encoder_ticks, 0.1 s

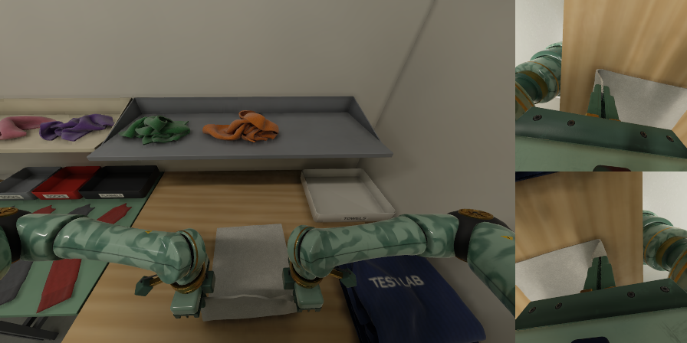R joints 69 34 -97 129 99 -106 39, 263 -103 116, -10 0 -99, -99 -3 10, 3. L joints 72 41 -102 134 96 -100 38, 253 140 118, -10 0 -99, 99 3 -10, 3. Torso joints 393. Base. Head 0 40. Camera 133 0 639, 76 0 -64, 0 -100 0
2828,2430,949,3515,3176,845,2488,3,2873,2520,892,3576,3141,915,2482,3,393,0,0,2048,2047,2504

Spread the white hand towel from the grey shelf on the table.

2828,2430,951,3510,3183,847,2481,2,2873,2519,893,3572,3143,917,2478,0,393,0,0,2048,2047,2504
